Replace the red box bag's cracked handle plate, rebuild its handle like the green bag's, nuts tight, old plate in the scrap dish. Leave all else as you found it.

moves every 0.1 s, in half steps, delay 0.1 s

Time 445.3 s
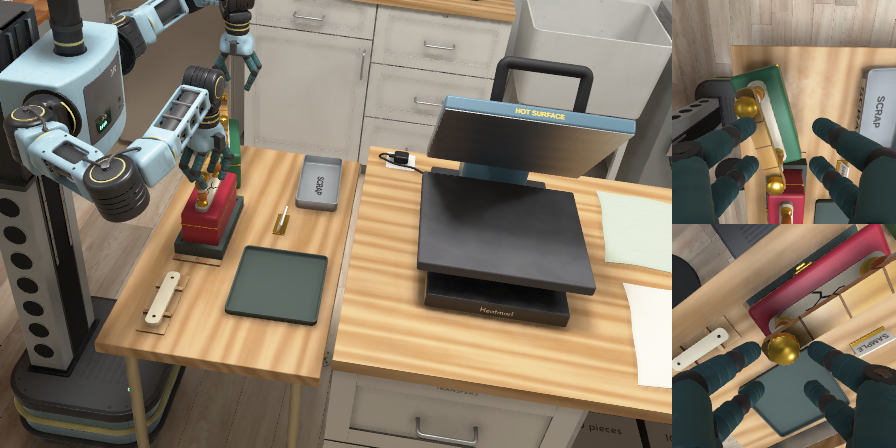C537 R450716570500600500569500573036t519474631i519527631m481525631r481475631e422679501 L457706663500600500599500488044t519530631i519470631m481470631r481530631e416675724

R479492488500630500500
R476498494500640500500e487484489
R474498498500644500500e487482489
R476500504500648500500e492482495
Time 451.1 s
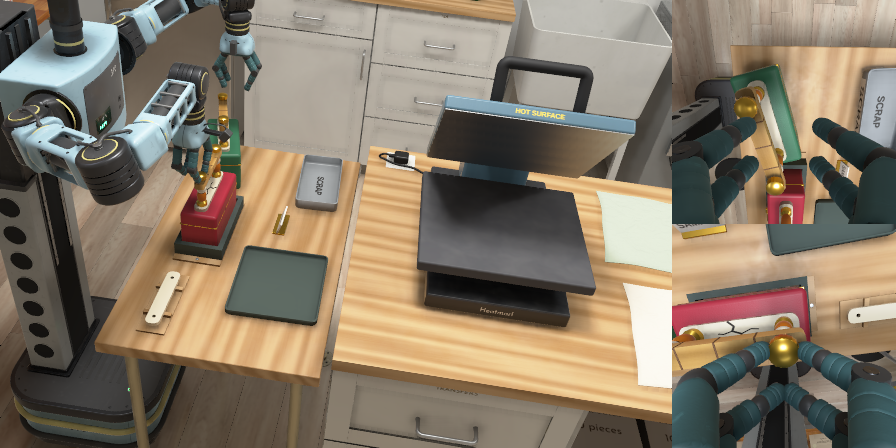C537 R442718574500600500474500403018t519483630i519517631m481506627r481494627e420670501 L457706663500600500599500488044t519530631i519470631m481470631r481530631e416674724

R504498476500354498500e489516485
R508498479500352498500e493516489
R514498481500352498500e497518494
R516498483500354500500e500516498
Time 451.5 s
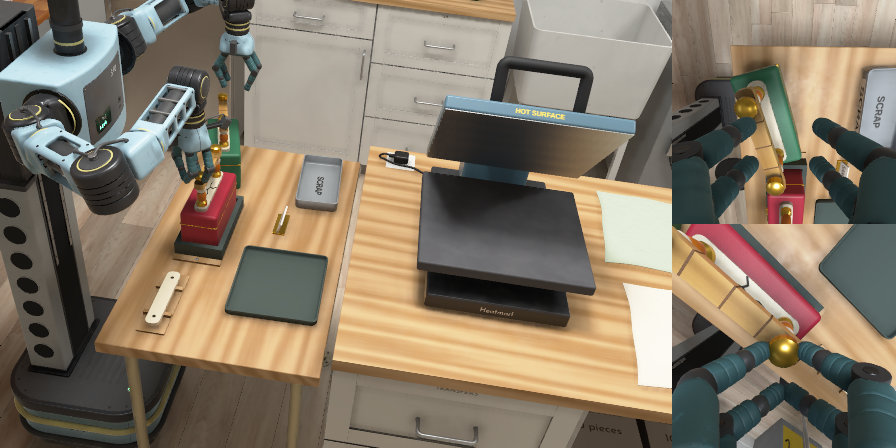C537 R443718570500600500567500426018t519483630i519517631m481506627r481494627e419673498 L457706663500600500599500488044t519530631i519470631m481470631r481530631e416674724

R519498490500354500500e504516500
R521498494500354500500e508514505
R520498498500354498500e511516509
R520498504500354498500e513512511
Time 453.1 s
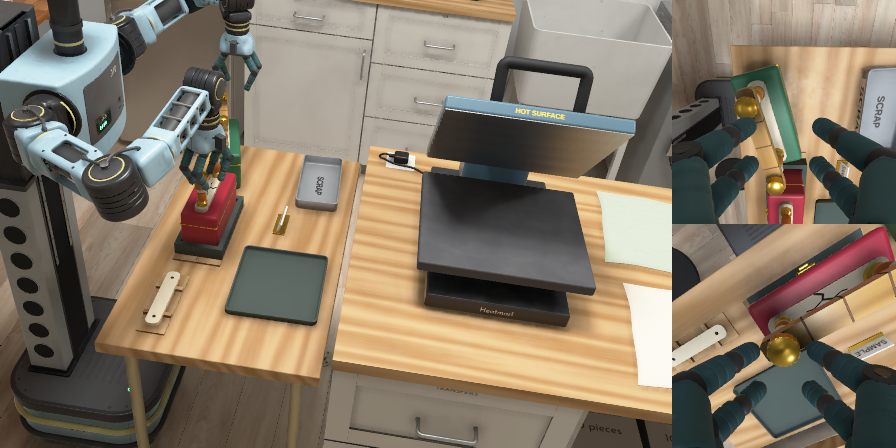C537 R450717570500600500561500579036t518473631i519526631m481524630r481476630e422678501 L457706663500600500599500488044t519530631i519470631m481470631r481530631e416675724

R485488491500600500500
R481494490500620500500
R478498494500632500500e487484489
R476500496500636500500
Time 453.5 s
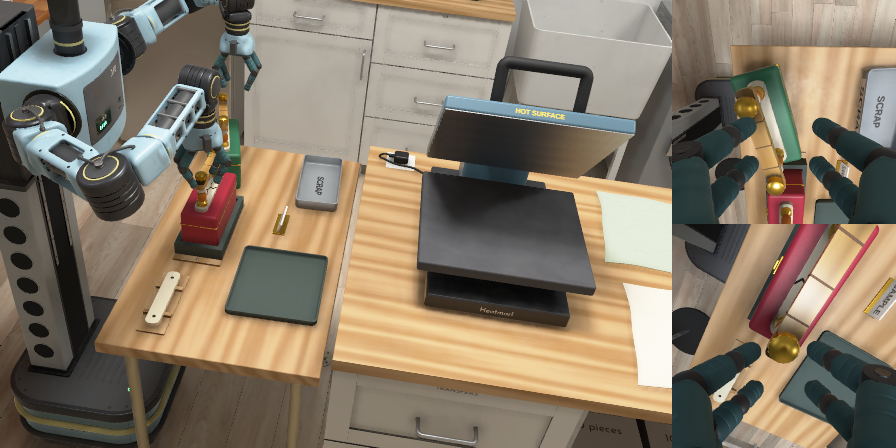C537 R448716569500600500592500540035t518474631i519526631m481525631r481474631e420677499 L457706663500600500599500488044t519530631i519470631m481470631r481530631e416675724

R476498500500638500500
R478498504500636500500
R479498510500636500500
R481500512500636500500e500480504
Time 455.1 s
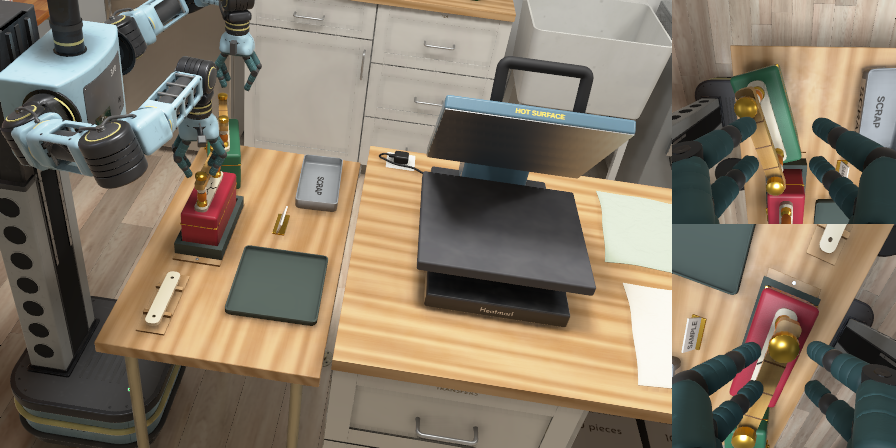C537 R446716577500600500401500485035t518474631i519526631m481526631r481474631e421664505 L457706663500600500599500488044t519530631i519470631m481470631r481530631e416674724

R519498494500636500500e494478503
R517498490500636500500e492482499
R513502485500638500500e490482497
R512504483500636500500
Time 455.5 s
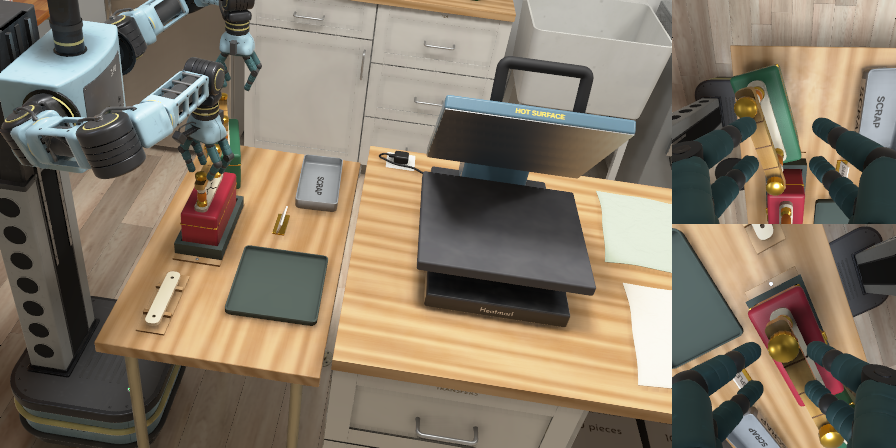C537 R450716576500600500422500562035t518474631i519526631m481526631r481474631e421660506 L457706663500600500599500488044t519530631i519470631m481470631r481530631e416674724

R508506481500626500500
R506508482500610498500
R501506486500574498500
R499504492500538500500
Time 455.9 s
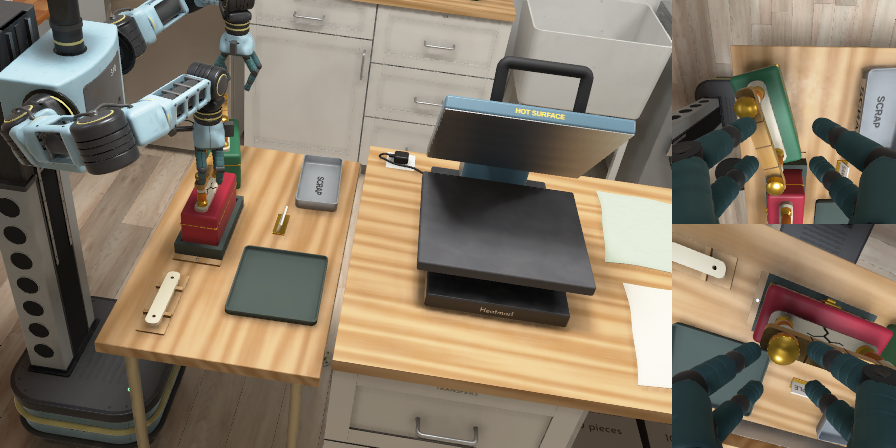C537 R451717574500600500483500599035t518474631i519526631m481526631r481474631e419658505 L457706663500600500599500488044t519530631i519470631m481470631r481530631e416674724

hold
R498500500
hold
hold
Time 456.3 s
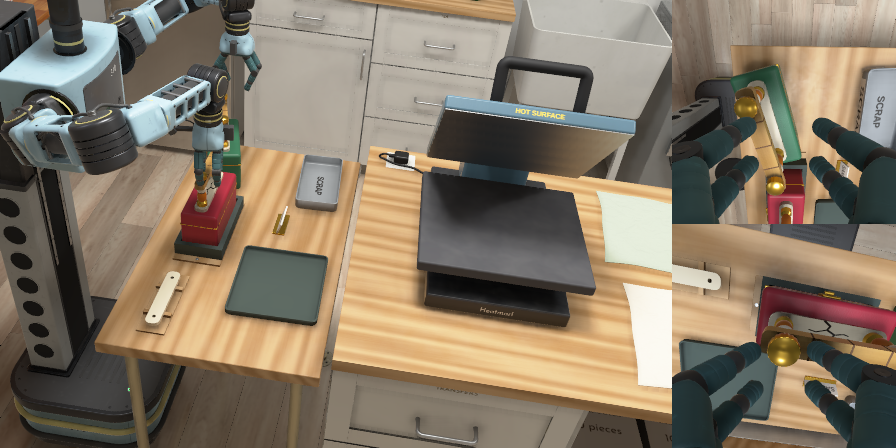C537 R451718573500600500493500600035t518474631i519526631m481526631r481474631e418658504 L457706663500600500599500488044t519530631i519470631m481470631r481530631e416674724

R496498500
Rt500505501i500494500m500495501r500506500
Rt500511501i500488500m500489501r500512500
R498498498t500511500m500489500
Rt500504498i500493498m500493498r500507498
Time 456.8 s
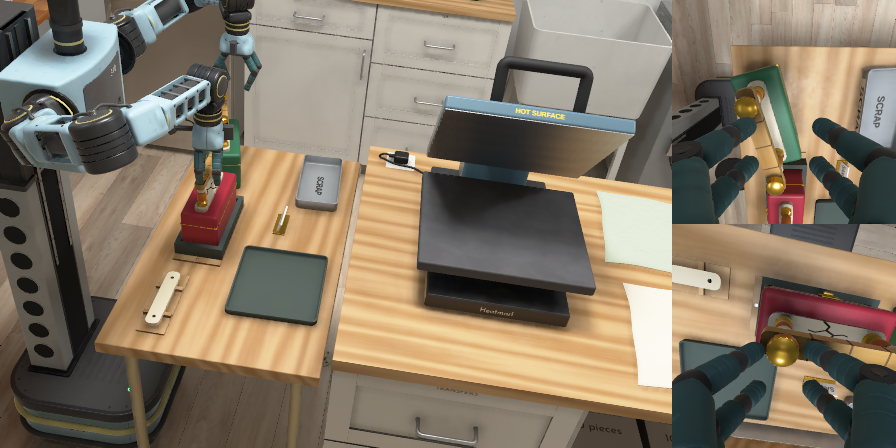C537 R451717573500600500493500600026t518479631i519521631m481522631r481479631e418657504 L457706663500600500599500488044t519530631i519470631m481470631r481530631e416674724

R498498500t500508496i500487495m500489495r500512495
Rt500513494i500479490m500483491r500518491
R498498500500494498500t500514494i500478490m500484492r500516492
R495496506500462498500t500515494i500478490m500488494r500512494
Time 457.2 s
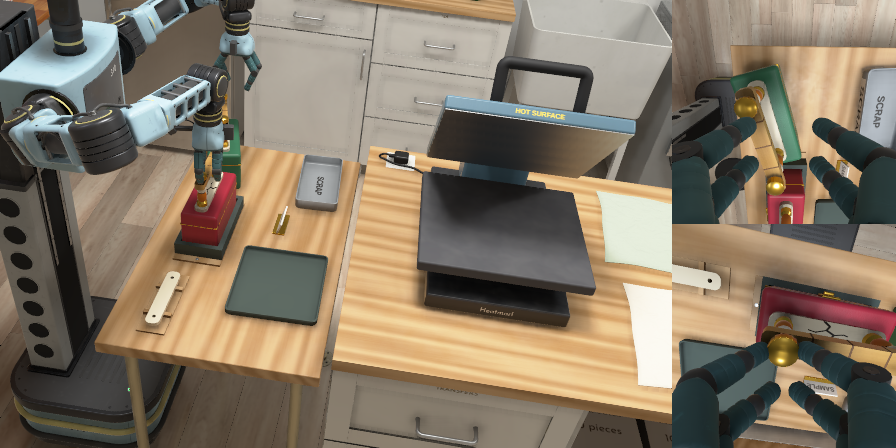C537 R451717573500600500493500600019t518482631i519517631m481511629r481489628e418658504 L457706663500600500599500488044t519530631i519470631m481470631r481530631e416674724

R493496511500422500500i500478490m500490496r500509496
R490496517500388500500
R486496517500368500500e513512509
R482496516500358500500
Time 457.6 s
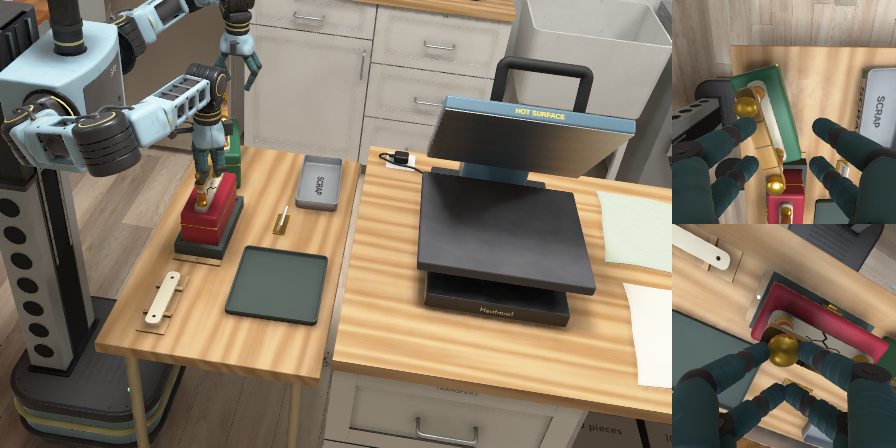C537 R451718575500600500457500590018t518483630i519517631m481506626r481494626e419659505 L457706663500600500599500488044t519530631i519470631m481470631r481530631e416674724

R479498512500354500500
R475496508500352500500
R474496504500352500500
R474496498498352500500
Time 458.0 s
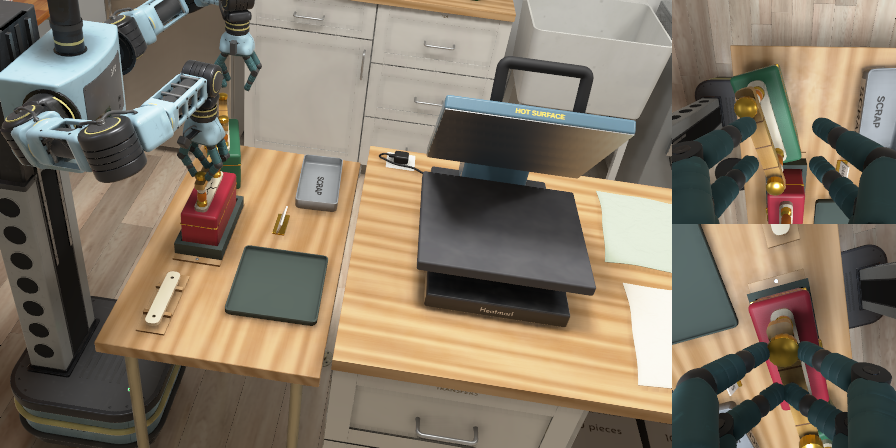C537 R448717577500600500407500536018t518483630i519517631m481506627r481494627e421662505 L457706663500600500599500488044t519530631i519470631m481470631r481530631e416674724

R474496494500352498500e497516490
R477496488500354500500e495518487
R479496484500354500500e493518485
R484498480500352500500e492520483
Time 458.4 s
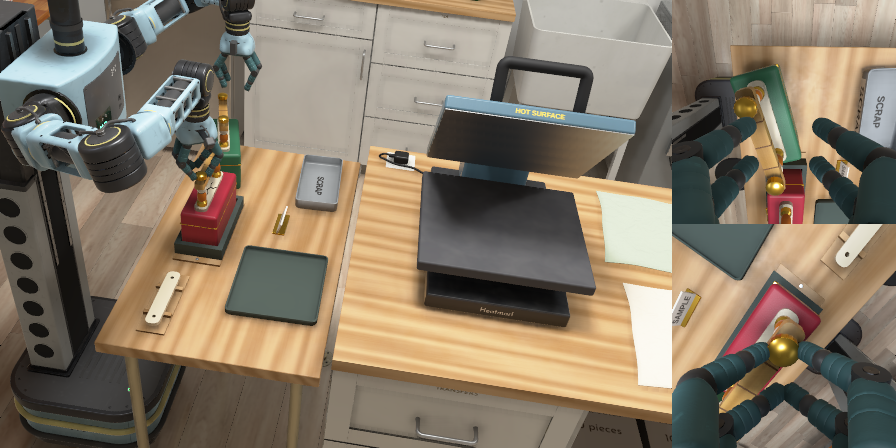C537 R444717576500600500419500441018t518483630i519517631m481506627r481494627e421666503 L457706663500600500599500488044t519530631i519470631m481470631r481530631e416674724

R488498479500352498500
R494496477500352498500
R498496476500352498500
R504496478498352500500
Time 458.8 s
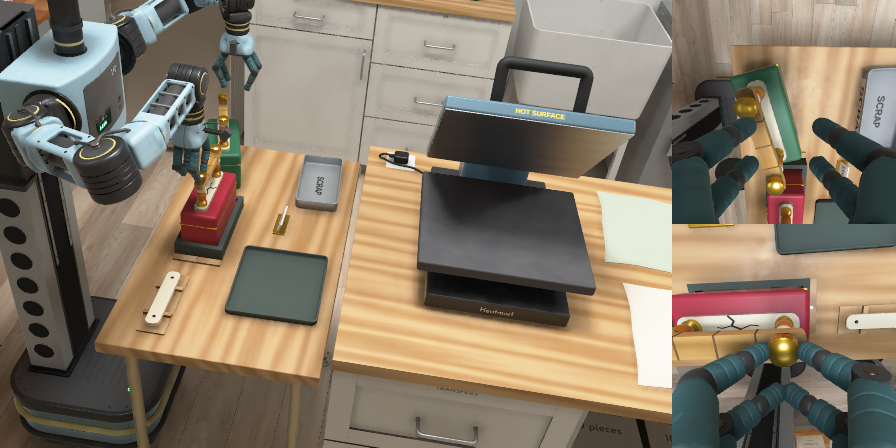C537 R442717573500600501495501400018t518483630i519517631m481506627r481494627e419670500 L457706663500600500599500488044t519530631i519470631m481470631r481530631e416674724

R508496479498354500500e495516489
R512496483500354500500e497514494
R515496485500352498500e498514496
R519496490500352498500e502516498
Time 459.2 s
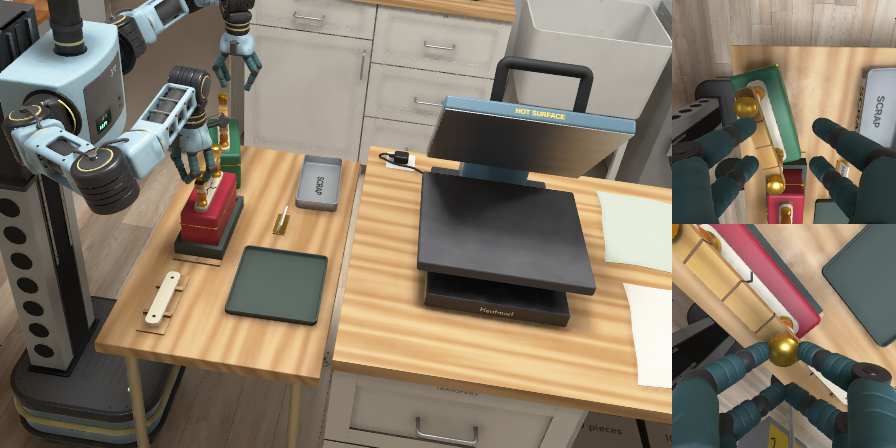C537 R443717569500600500574500432018t518483630i519517631m481506627r481494627e418673498 L457706663500600500599500488044t519530631i519470631m481470631r481530631e416674724

R521496494500352500500e506512503
R520498500500352500500
R520496506500354500500
R517496510500362500500
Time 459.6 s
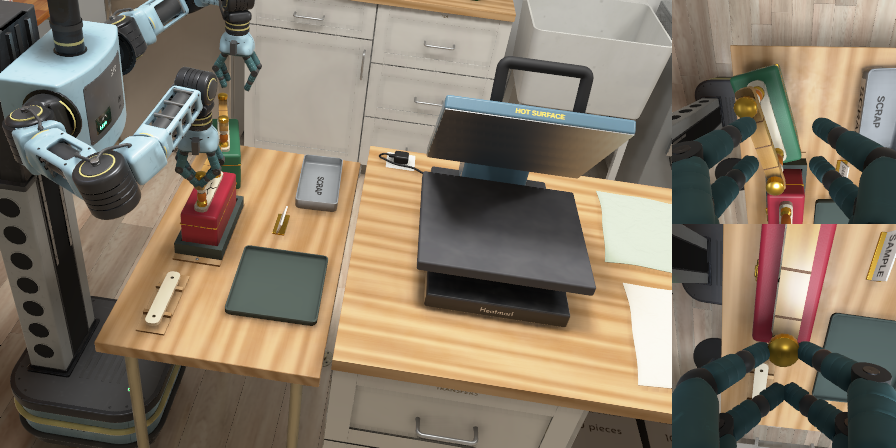C537 R447717568500600500600500504018t518483630i519517631m481506627r481494627e419676498 L457706663500600500599500488044t519530631i519470631m481470631r481530631e416675724

R513496511500378500500t500511497i500482493m500493497r500507497
R507496507500418500500t500504499i500494498m500498499r500502499
R502496504t500499500i500501500m500501500r500499500
Rt500497500i500503500m500503500r500497500
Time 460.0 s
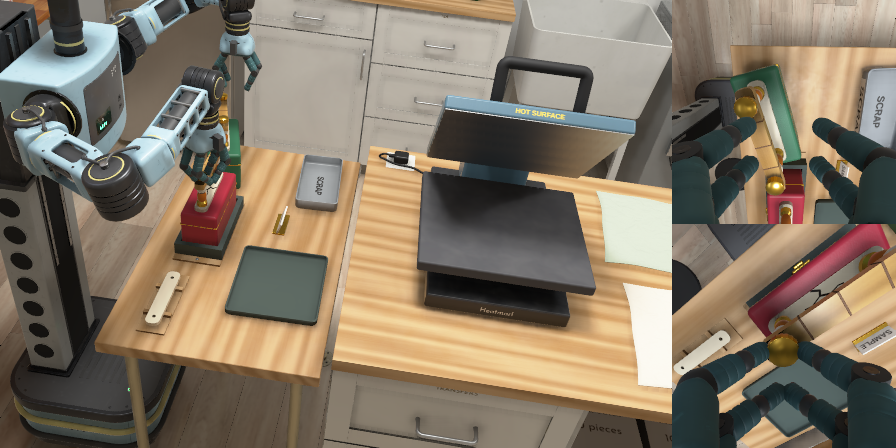C537 R450717570500600500564500577019t518482631i519517631m481506627r481494627e422678501 L457706663500600500599500488044t519530631i519470631m481470631r481530631e416675724

Rt500495500i500505500m500505500r500495500
Rt500492500i500508500m500513503r500487503
Rt500494500i500506500m500514503r500485503
Rt500498500m500513503r500487503
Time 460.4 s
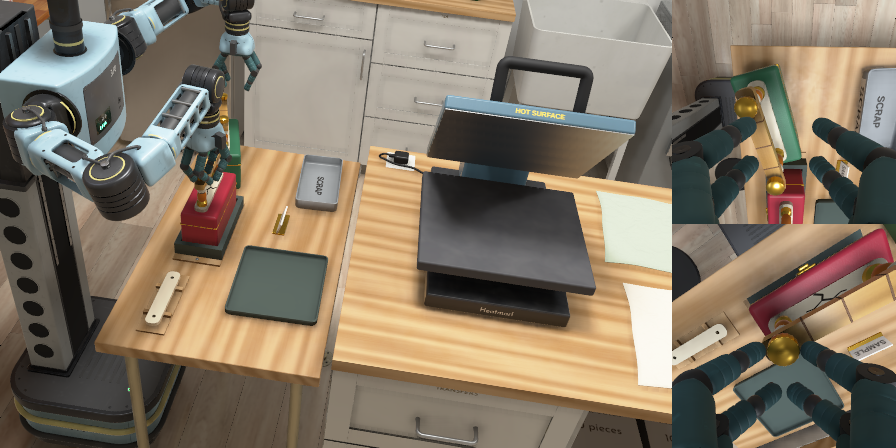C537 R450717570500600500560500580027t519478631i519521631m481510627r481490627e422678501 L457706663500600500599500488044t519530631i519470631m481470631r481530631e416675724

Rr500492502
Rm500505501r500495501
R496498498500504500500
R492494495500534500500
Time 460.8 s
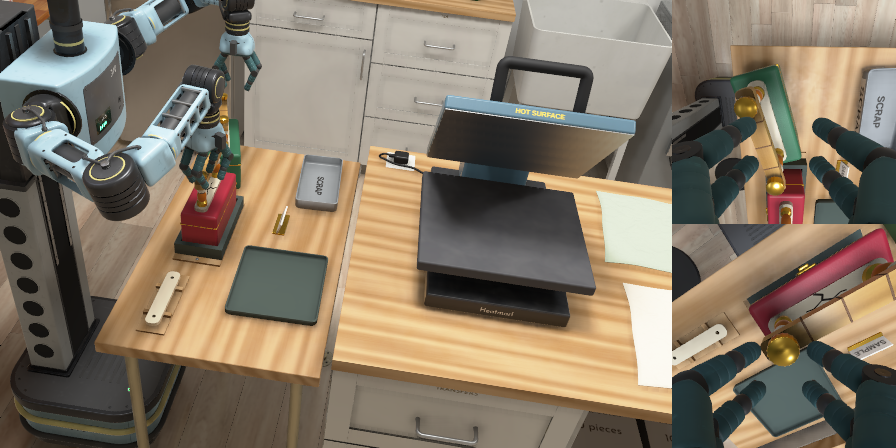C537 R450717570500600500560500580035t519474631i519526631m481524630r481476631e422678501 L457706663500600500599500488044t519530631i519470631m481470631r481530631e416675724

R489490491500568498500e489486489
R485490489500602498500e485486485
R481494490502622500500e483484484
R478498494502632500500
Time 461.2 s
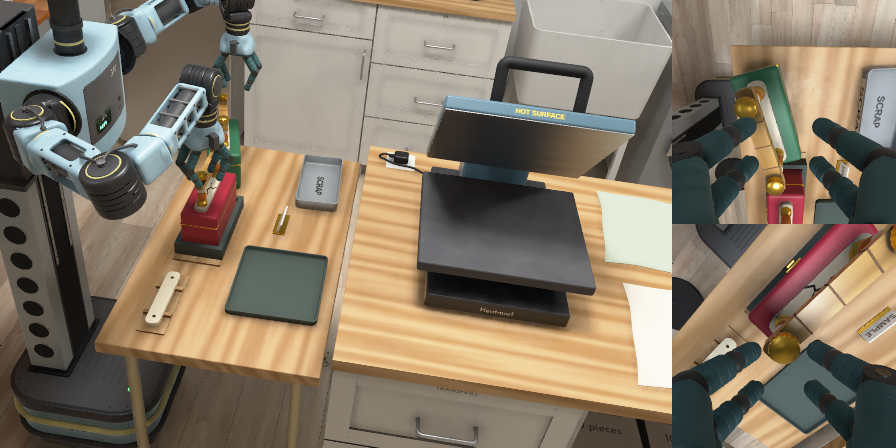C537 R449716569500600500578500563035t519474631i519526631m481525631r481475631e421676500 L457706663500600500599500488044t519530631i519470631m481470631r481530631e416674724

R476500496500636500500
R476500500500636500500
R477498506500636500500
R479498510502638500500e498482504
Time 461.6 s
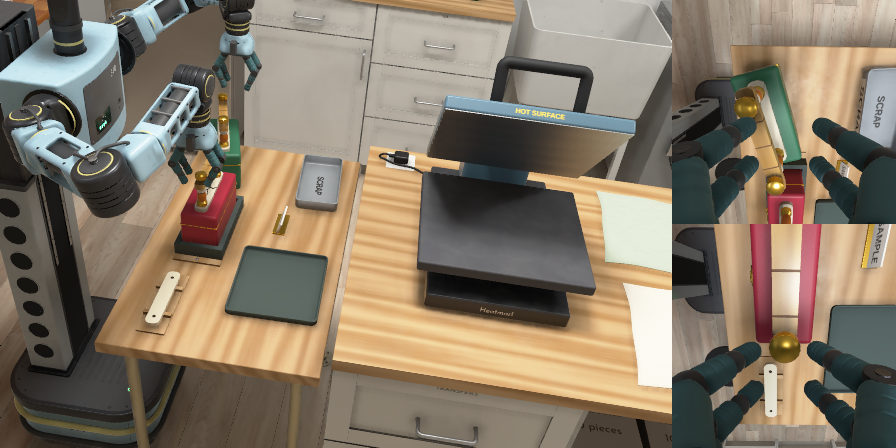C537 R446716568500600500599500490035t519474631i519526631m481525631r481474631e419674498 L457706663500600500599500488044t519530631i519470631m481470631r481530631e416674724

R481498512500638500500e501478508
R484500517500638500500e503478508
R488500519500636500500e505478511
R492500519502636500500e507480515
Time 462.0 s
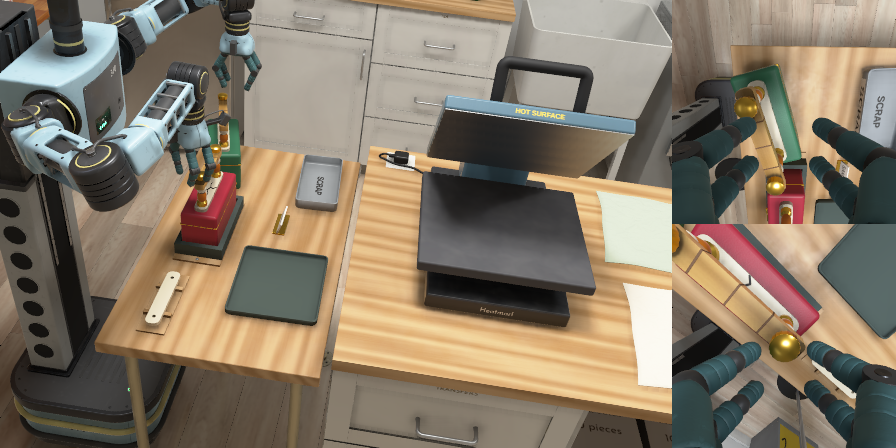C537 R442716570500600500551500414035t519474631i519526631m481525631r481474631e419671499 L457706663500600500599500488044t519530631i519470631m481470631r481530631e416674724

R498498520502636500500e507478515
R502498520500638500500
R504498520500638500500
R508498517500638500500
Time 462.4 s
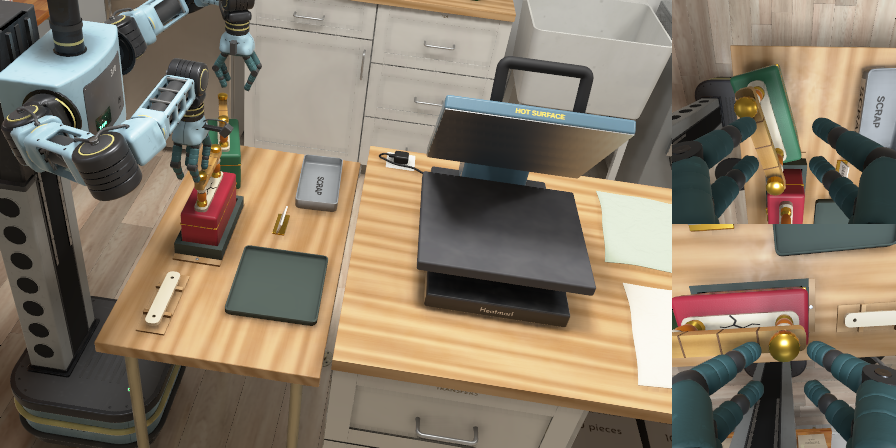C537 R442716574500600500482500402035t519474631i519526631m481525631r481474631e420667501 L457706663500600500599500488044t519530631i519470631m481470631r481530631e416674724

R513500515500636500500
R517500510500636498500e503476514
R518500506500636498500e499474512
R518500502500638498500
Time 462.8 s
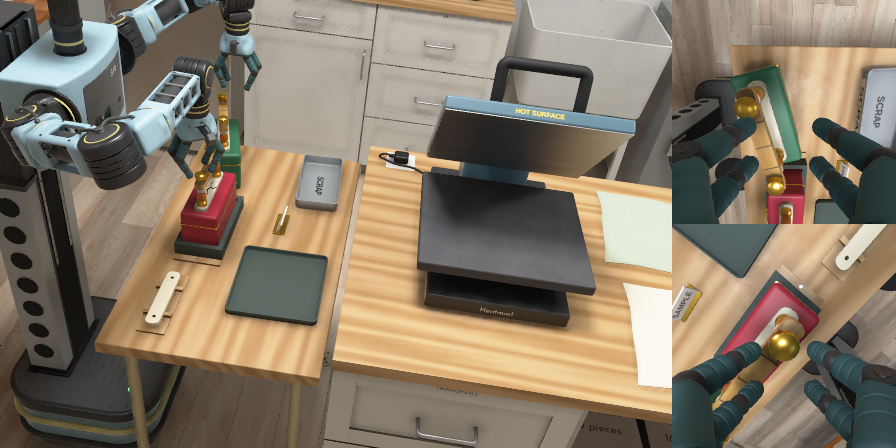C537 R444716577500600500410500456035t519474631i519526631m481525631r481474631e421664504 L457706663500600500599500488044t519530631i519470631m481470631r481530631e416674724

R518502498502636500500
R518506496502626500500
R515508493500612500500
R509506493500574500500
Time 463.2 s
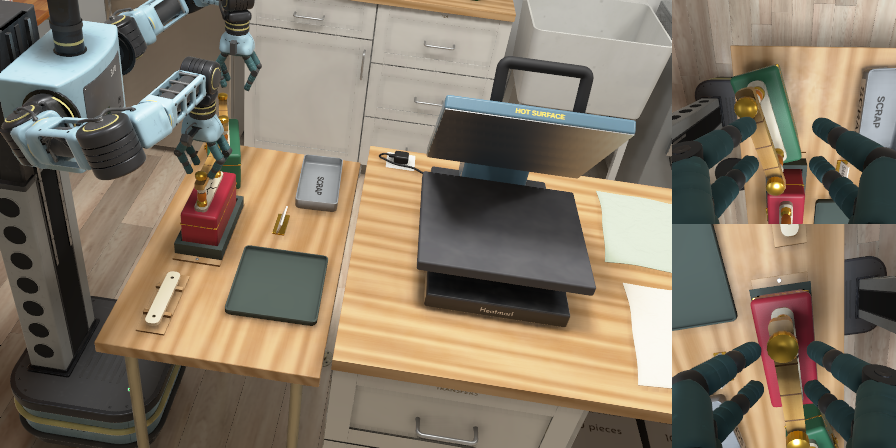C537 R448716577500600500406500534035t519474631i519526631m481525631r481474631e421660506 L457706663500600500599500488044t519530631i519470631m481470631r481530631e416674724

R502502496500538500500
hold
hold
hold
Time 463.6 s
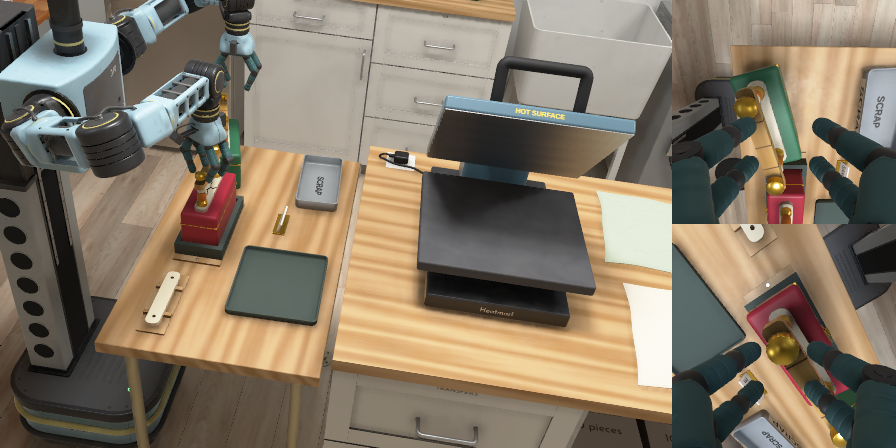C537 R449717577500600500422500563035t519474631i519526631m481525631r481474631e420660506 L457706663500600500599500488044t519530631i519470631m481470631r481530631e416674724

R498500498
R498500496t500505500i500494500m500495500r500505500
Rt500511500i500488500m500489500r500511500
Rt500502500i500498500m500498500r500502500
Rt500506498i500491497m500491497r500509497
Rt500510496i500484494m500484494r500516494
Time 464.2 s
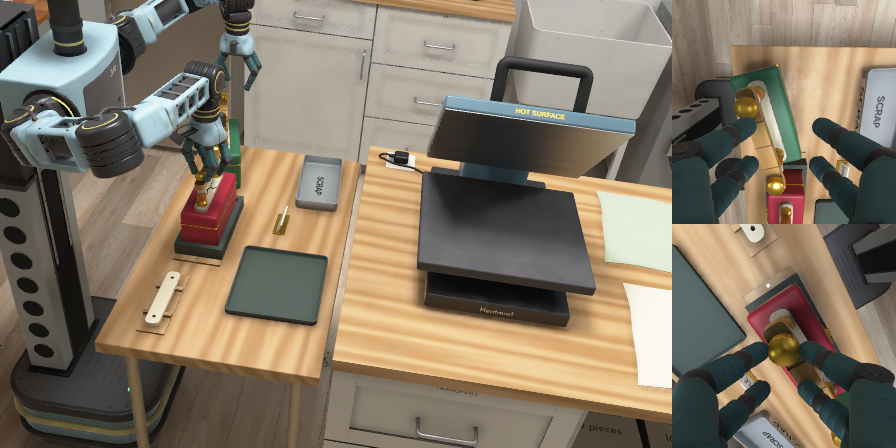C537 R449717576500600500422500563022t519481631i519520631m481519631r481480631e420660505 L457706663500600500599500488044t519530631i519470631m481470631r481530631e416674724

Rt500516494i500477490m500477491r500523491
R496498500500494500500t500514495i500478491m500483493r500517493
R492498501500464500500t500514495i500478491m500490496r500510496
R487496505500428500500e502504498
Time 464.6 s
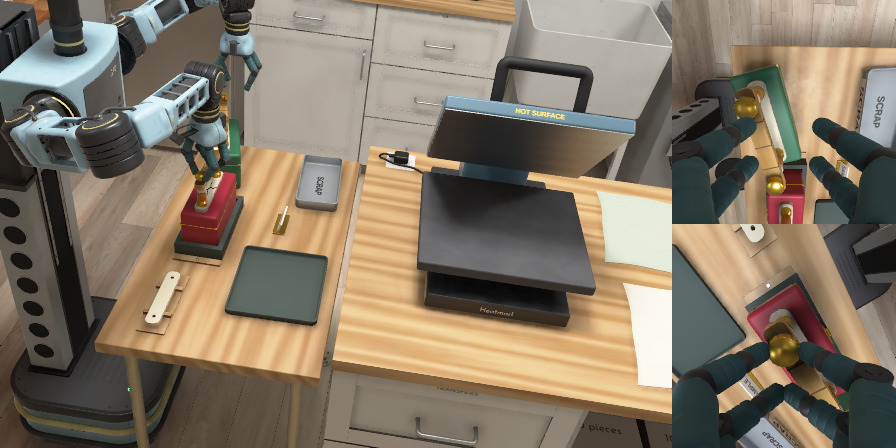C537 R449717576500600500422500563018t519483630i519518630m481506626r481494626e420660505 L457706663500600500599500488044t519530631i519470631m481470631r481530631e416675724

R482496504500396498500e502508498
R478498502500378498500e502512496
R476498500500368500500
R476498496500364500500
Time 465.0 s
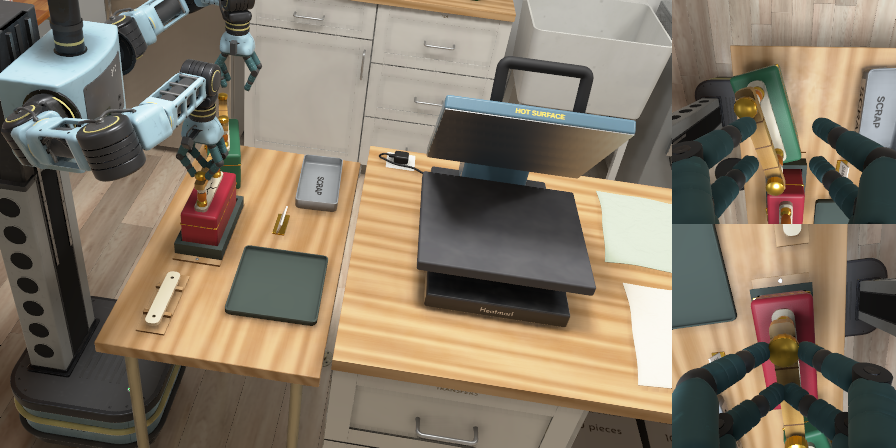C537 R447717577500600500401500514018t519483630i519517630m481506627r481494627e421661505 L457706663500600500599500488044t519530631i519470631m481470631r481530631e416674724

R477498490500364500500
R479498486500364500500
R482498482498364500500e495518487
R484496480498364500500e492516483
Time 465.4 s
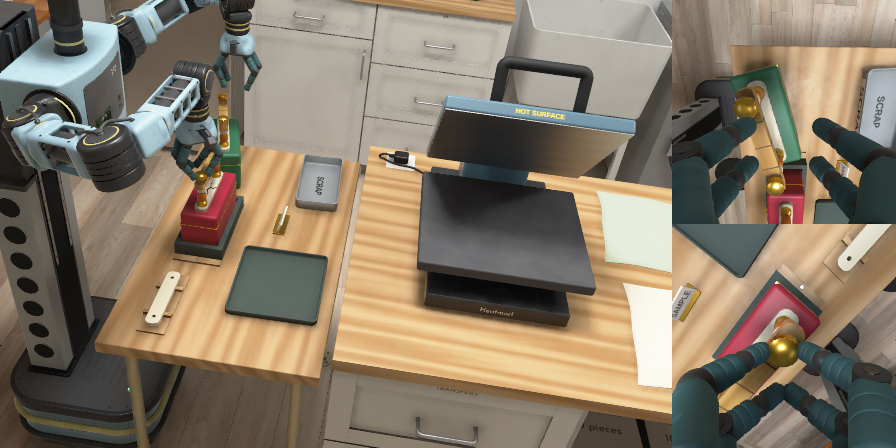C537 R444717576500600500422500437018t519483630i519517630m481506627r481494627e421665503 L457706663500600500599500488044t519530631i519470631m481470631r481530631e416674724

R488498479500364500500e490516483
R492498477500364500500
R498498476500364500500
R502498476500364498500
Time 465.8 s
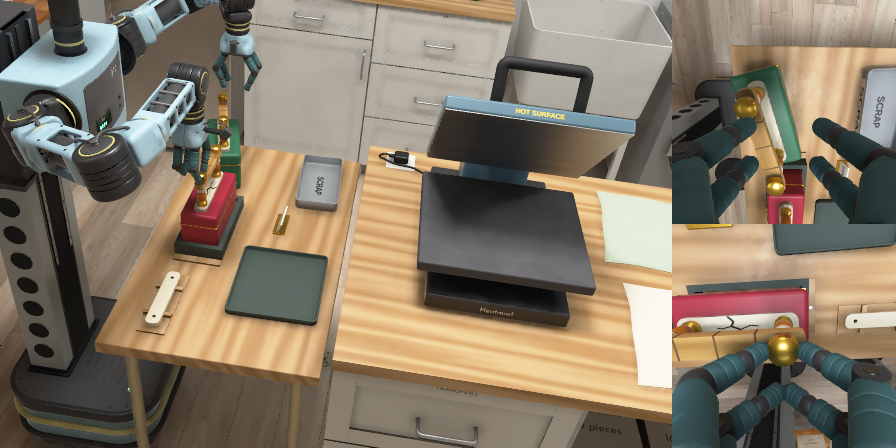C537 R442717573500600500493500400018t519482630i519517630m481506627r481494627e419669500 L457706663500600500599500488044t519530631i519470631m481470631r481530631e416675724

R506498478500364498500
R510496481500362500500e495514489
R514496483500362500500
R515498485500364500500
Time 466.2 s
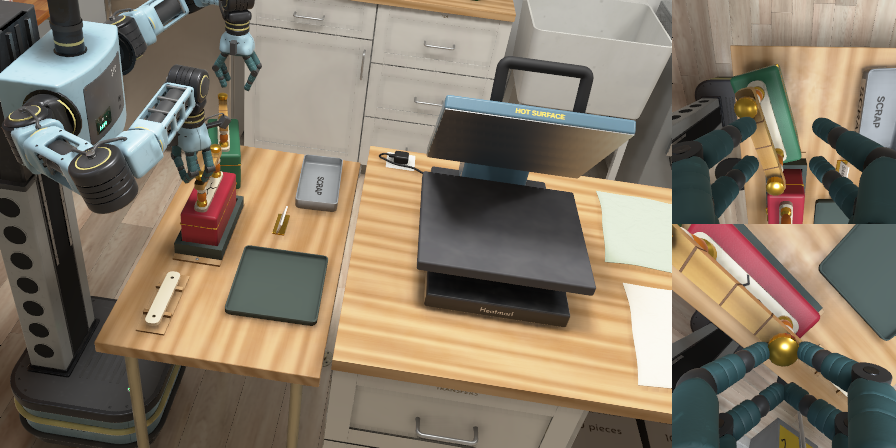C537 R443717569500600500568500427018t519483630i519517630m481506627r481494627e418673498 L457706663500600500599500488044t519530631i519470631m481470631r481530631e416675724

R517498492500364498500
R518496496500364498500
R518498500500362500500e511510509
R518496504500364500500
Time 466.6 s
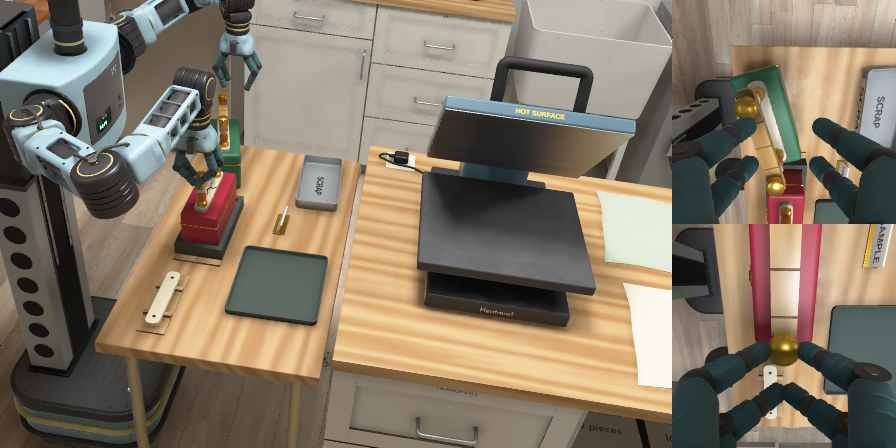C537 R447717568500600500600500500018t519483630i519517631m481506627r481494627e419675498 L457706663500600500599500488044t519530631i519470631m481470631r481530631e416674724

R515496507500372500500
R511498509500388500500t500510497i500483494m500493497r500507497
R506498505500426498500t500504499i500494498m500498499r500502499
R502498502500462498500t500499500i500501500m500501500r500499500
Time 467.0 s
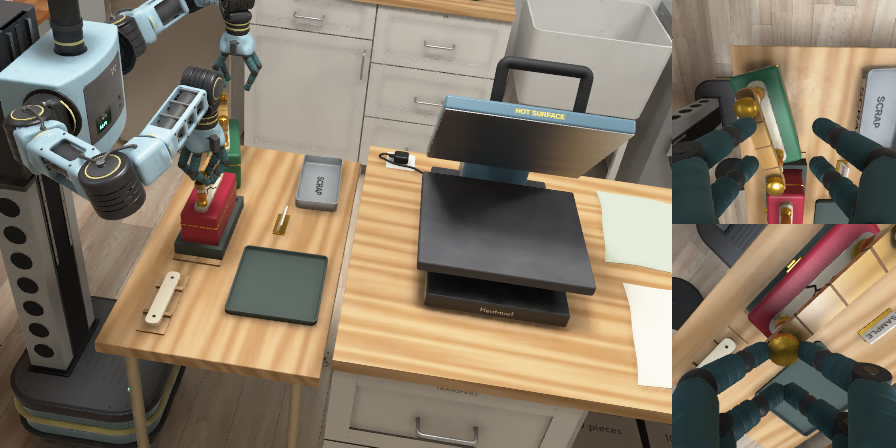C537 R450717569500600500572500569018t519483630i519518631m481506627r481494627e421677500 L457706663500600500599500488044t519530631i519470631m481470631r481530631e416674724

Rt500497500i500503500m500503500r500497500
Rt500495500i500504500m500505500r500495500
Rt500491500i500507499m500514502r500487502
Rt500494500m500515503r500486503
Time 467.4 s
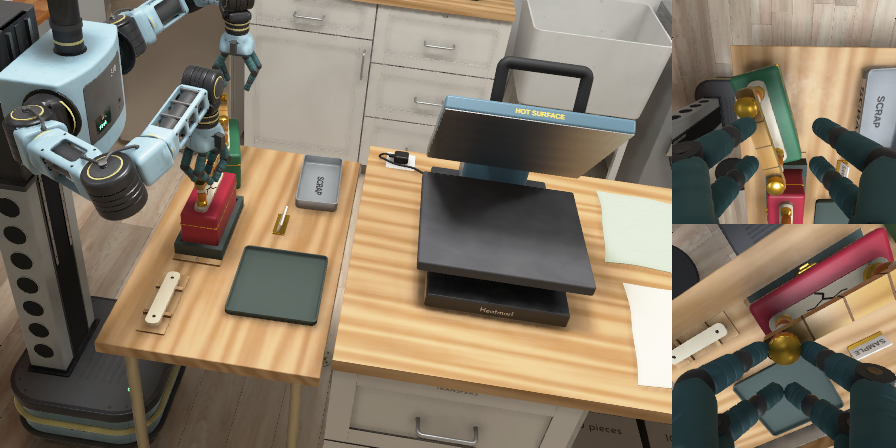C537 R450717570501600500559500580025t519480630i519521631m481509627r481491627e421677500 L457706663500600500599500488044t519530631i519470631m481470631r481530631e416674724

Ri500503500m500513503r500487503
R496498498500506500500m500508502
R494494495500536500500r500495501
R489490491500570500500m500503501r500497501
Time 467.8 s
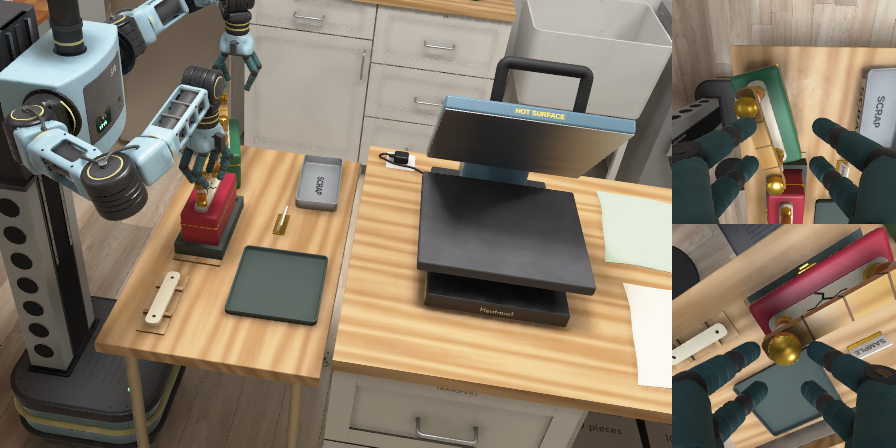C537 R450717570500600500560500580036t519474631i519526631m481523630r481477630e421677500 L457706663500600500599500488044t519530631i519470631m481470631r481530631e416674724

R485492489500602500500t500500501e487484489
R481494490500622500500e485482487
R477498492502632500500e485486489
R474498496502638500500e487486491
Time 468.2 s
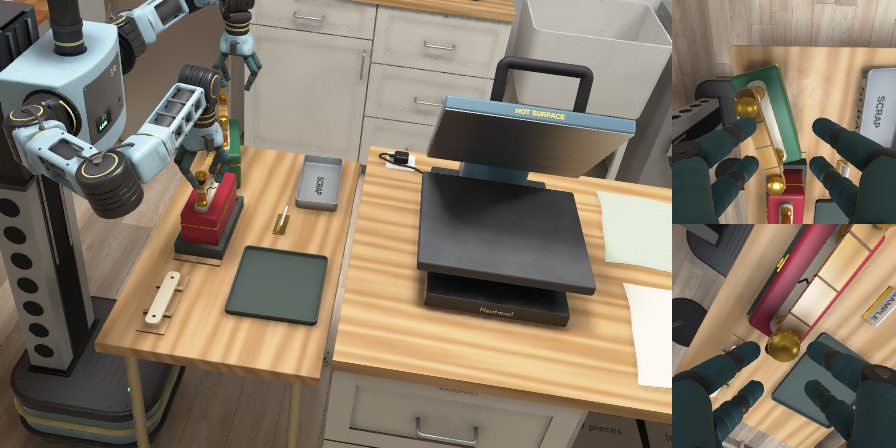C537 R448716568500600500592500539036t519474631i519526631m481526631r481474631e420675499 L457706663500600500599500488044t519530631i519470631m481470631r481530631e416674724

R476500502500638500500e491484493
R477498506500638500500
R479500510500638500500
R481498514502638500500
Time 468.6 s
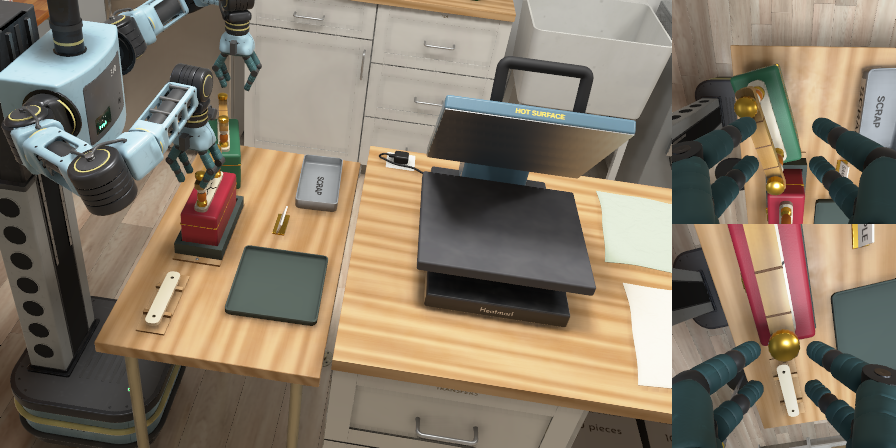C537 R444716568500600500591500459036t519474631i519526631m481526631r481474631e418673498 L457706663500600500599500488044t519530631i519470631m481470631r481530631e416674724

R484500517502638500500
R488500519500638500500e505476511
R494500520500638500500
R498498522500638500500
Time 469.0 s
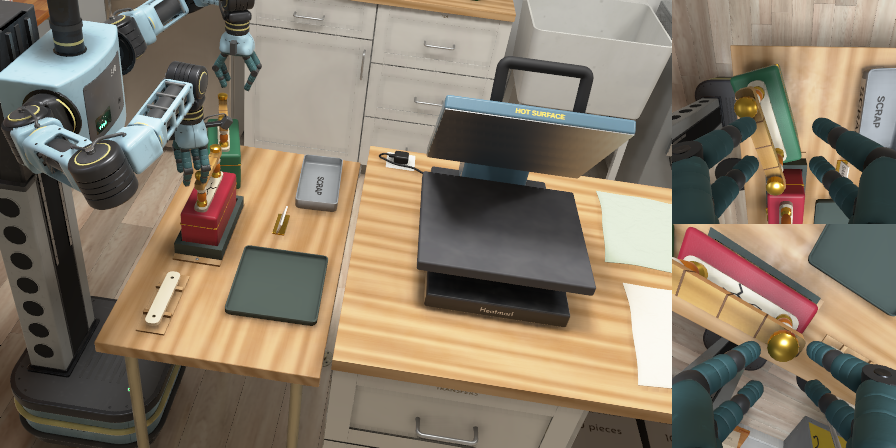C537 R442716571500600500531500405036t519474631i519526631m481526631r481474631e418670499 L457706663500600500599500488044t519530631i519470631m481470631r481530631e416674724

R502498520500638500500
R506498519500638500500
R510498517500638500500e506476517
R513500515502638500500e502474516
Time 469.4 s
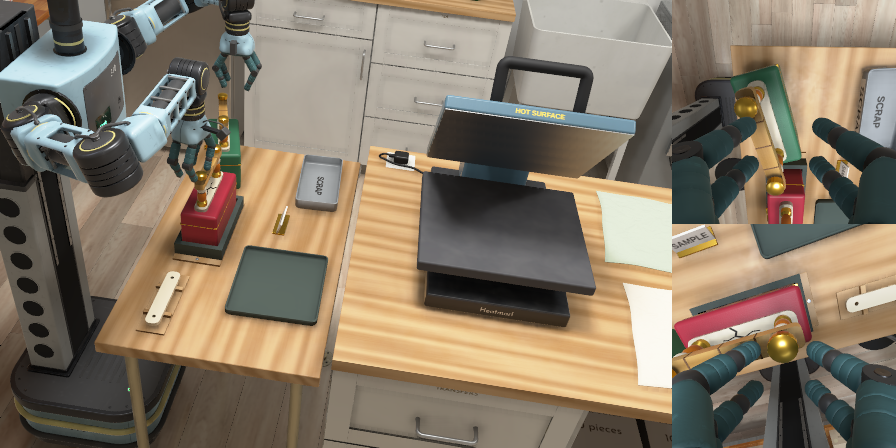C537 R443715575500600500451500413036t519474631i519526631m481526631r481474631e420666502 L457706663500600500599500488044t519530631i519470631m481470631r481530631e416674724

R515498511500638498500
R518500506500638498500
R520500502500638500500
R520502498500636500500
